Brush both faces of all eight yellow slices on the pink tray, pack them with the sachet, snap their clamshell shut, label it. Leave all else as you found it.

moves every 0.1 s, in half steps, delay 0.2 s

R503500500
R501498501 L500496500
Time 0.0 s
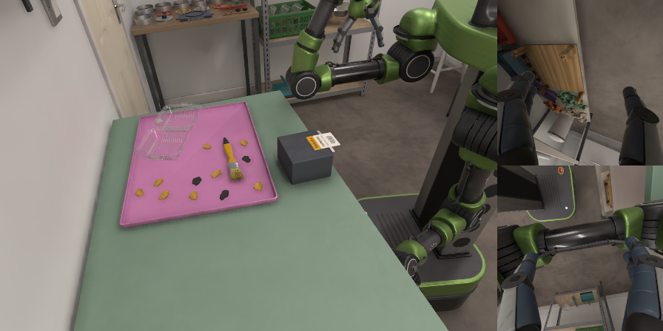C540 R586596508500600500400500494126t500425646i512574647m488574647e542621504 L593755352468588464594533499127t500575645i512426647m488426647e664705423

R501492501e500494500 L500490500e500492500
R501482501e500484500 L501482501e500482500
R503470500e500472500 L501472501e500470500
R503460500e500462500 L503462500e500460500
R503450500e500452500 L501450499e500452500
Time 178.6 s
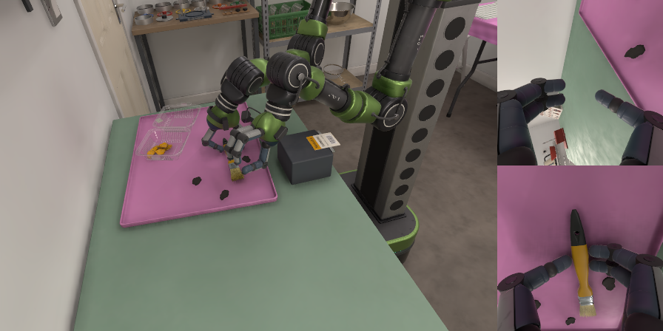C540 R478641435500600500597500523028t500478629i512522630m488522631e544599510 L490612381435545439533589531040t500529629i512473630m488473631e587615441

hold
hold
hold
Rt500499501
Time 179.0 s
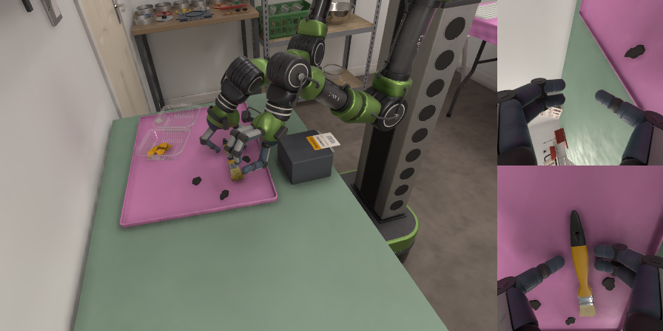C540 R478641436499600500597501523039t500470629i512526630m488526631e545599510 L490612382435545439533589531040t500529629i512473630m488473631e587615441

Rt500500501
R501496501t500501501
R501488501
R497466506501502499500t500502501
R489436512500508500500t500502500
R467426533500522500500t500502500
R440442559500544500500
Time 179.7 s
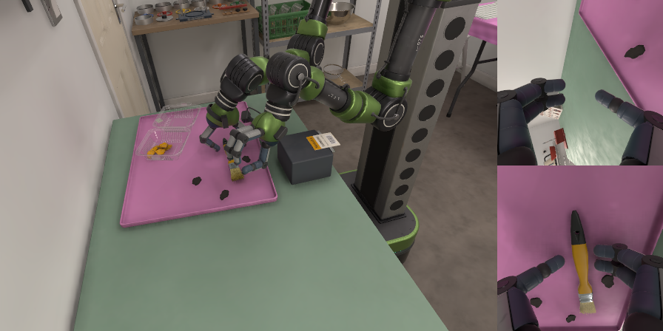C540 R478637436500600500598500522037t500471630i512526630m488526631e544598509 L490612381435545439533589531040t500529629i512473630m488473631e587615441

R414466584500562500500
R398484599500572500500
R391494607500578500500
R388494607500580500500
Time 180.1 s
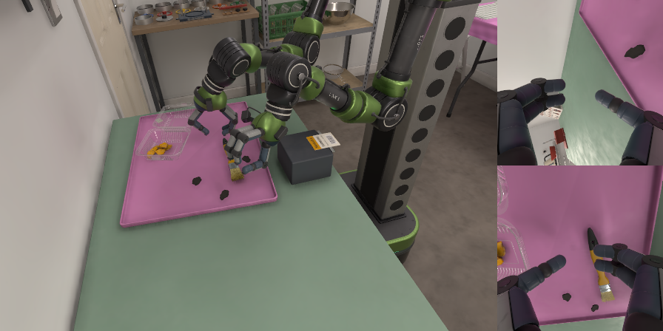C540 R466630447500600500600500494036t500472630i512526630m488526631e538596510 L490612382435545439533589531040t500529629i512473630m488473631e587615441

R390496608500580500500
R390496608501580501500
R395498605501576501500
R402502598501572501500
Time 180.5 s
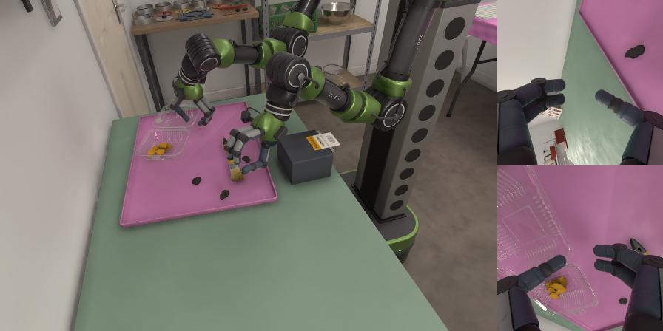C540 R448629463501600499588499452036t500472630i512526630m488526631e527590512 L490612382435545439533589531040t500529629i512473630m488473631e588615441

R424504577501556501500
R454502550501534501500
hold
hold
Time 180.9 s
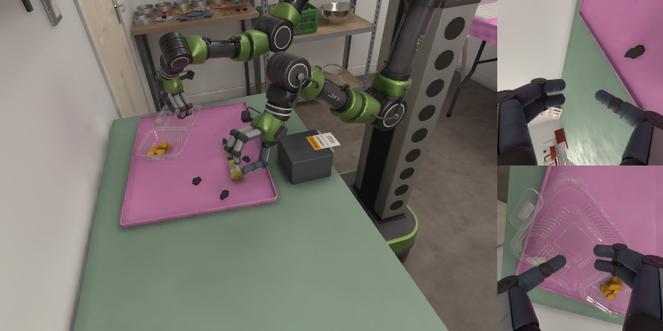C540 R435630476500600500567500426036t500472630i512526630m488526631e517582513 L489612382435545439534589531040t500529629i512473630m488473631e588615441

hold
hold
hold
R501520501
R501538501
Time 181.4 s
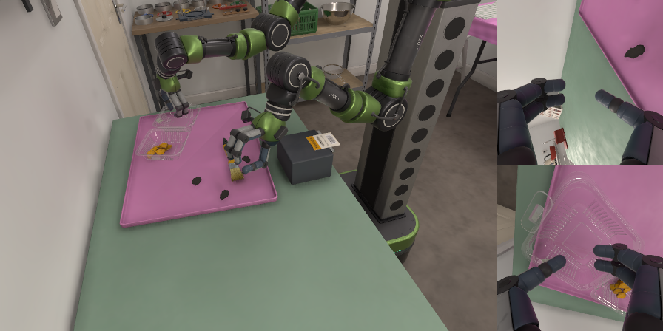C540 R434630477500600500566500425036t500472630i512526630m488526631e516582513 L490612382435545439533589531040t500529629i512473630m488473631e588615441

R501546501
R503542500
R508528500
R515516498
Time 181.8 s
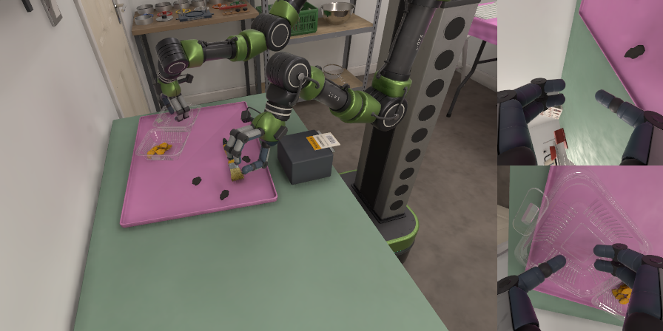C540 R434635477500600500566500425036t500472630i512526630m488526631e516582513 L490612382435545439533589531040t500529629i512473630m488473631e588615441

R524506498
R531500496
R535498494
R539498493
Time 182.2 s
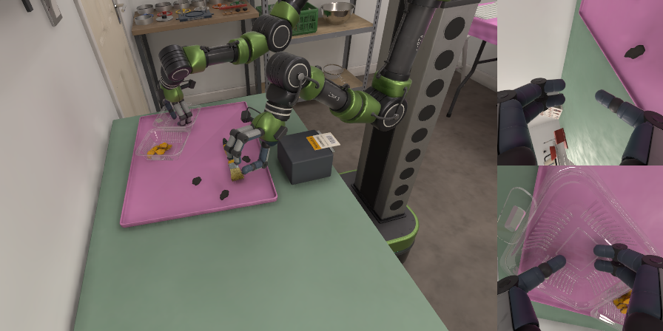C540 R436638476500600500566500425036t500472630i512526630m488526631e519584514 L490612382435545439533589531040t500529629i512473630m488473631e588615441

R541498494
R541498494
R541500494
R536498493
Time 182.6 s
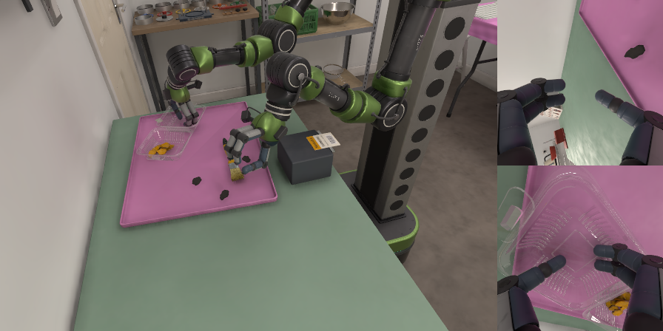C540 R442638475500600500566500425036t500472630i512526630m488526631e523589514 L490612382435545439533589531040t500529629i512473630m488473631e588615441

R532500494
R525498496
R518500498
R511496500
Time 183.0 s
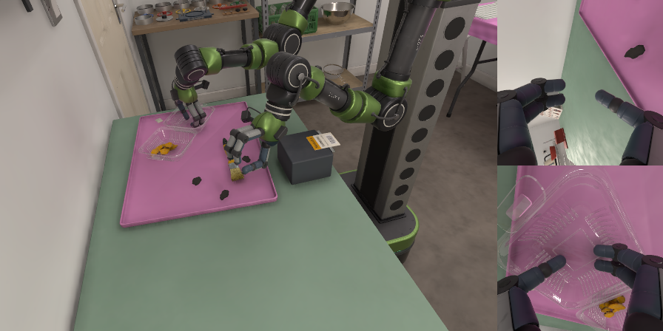C540 R447638474500600500566500425036t500472630i512526630m488526631e526591515 L490612382435545439533589531040t500529629i512473630m488473631e588615441

R501484501
R494470503
R485448508500498500500
R474436511500492500500
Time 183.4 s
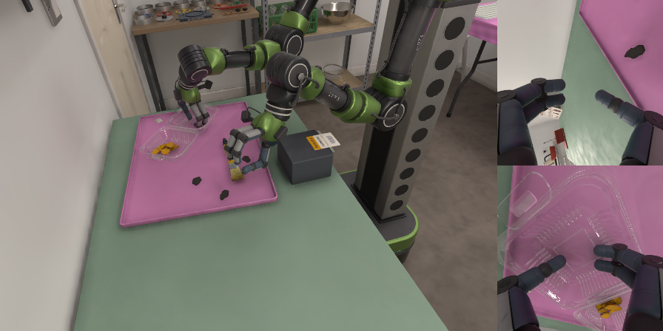C540 R449637473500600500566500425036t500472630i512526630m488526631e527592515 L490612382435545439533589531040t500529629i512473630m488473631e588615441

R444450522500476500500
R414472532500460500500
R390492540500448500500
R380500545500442500500
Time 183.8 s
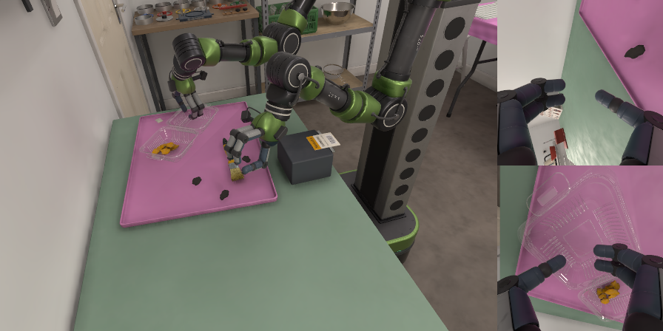C540 R443629475500600500571500430036t500472630i512526630m488526631e522588515 L490612382435545439533589531040t500529629i512473630m488473631e588615441

R376504546499442501500
R383504545499444501500
R415502533497458503500
R451500520
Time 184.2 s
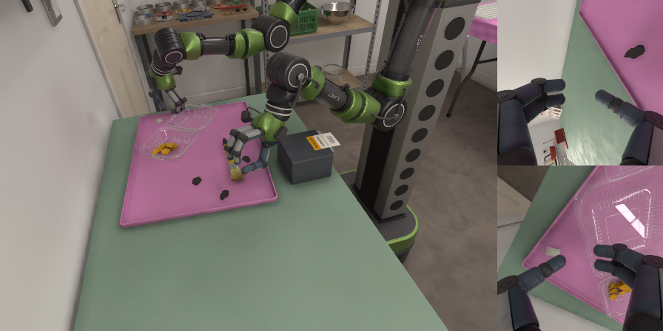C540 R424629481501600501589499454036t500472630i512526630m488526631e512580518 L489612382435545439533589531040t500529629i512473630m488473631e588615441

hold
hold
hold
hold
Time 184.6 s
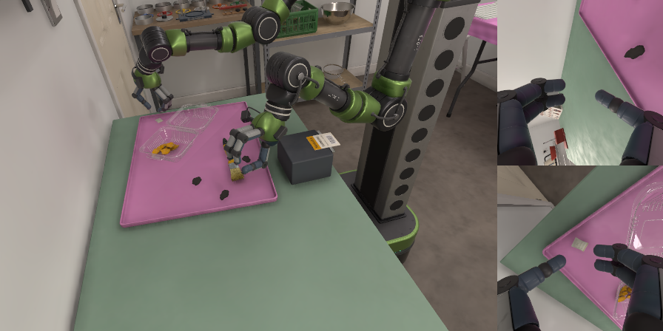C540 R416630484500600500595500467036t500472630i512526630m488526631e509578519 L490612382435545439533589531040t500529629i512473630m488473631e588615441

hold
hold
R503498503
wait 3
R501536499500496500500t500502499i500499500m500499500
R500570497501494499500t500505498i500497499m500497499
